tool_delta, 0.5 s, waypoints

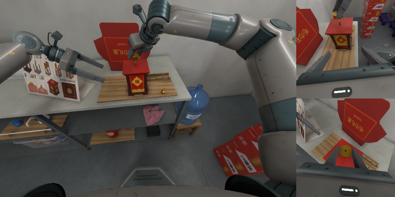R -76 247 544, -42 71 56, 80 0 60, 51. L -254 306 465, 73 64 25, 33 0 -95, 128. Base. Camera 1350, 0 74 67, 100 0 0

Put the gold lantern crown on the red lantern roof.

R487501513500500500490 L500500500 B500500500
